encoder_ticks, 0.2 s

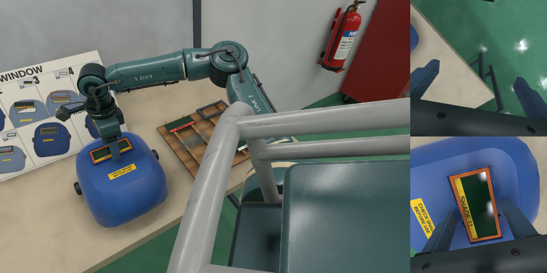R joints -55 133 56 86 -66 82 -20, 515 -302 128, 4 4 -100, 77 -63 1, 67. L joints 154 21 -121 79 -34 102 -133, 399 122 366, 0 0 -100, 0 100 0, 110. Torso joints 323. Base. Camera 124 83 646, 21 -68 -70, -95 -31 1
1419,3558,2685,3021,1298,2982,1815,67,3796,2288,666,2943,1661,3207,530,110,323,0,0,2048

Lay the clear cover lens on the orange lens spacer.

1443,3553,2686,3019,1308,3006,1810,67,3796,2288,666,2943,1661,3207,530,110,323,0,0,2048
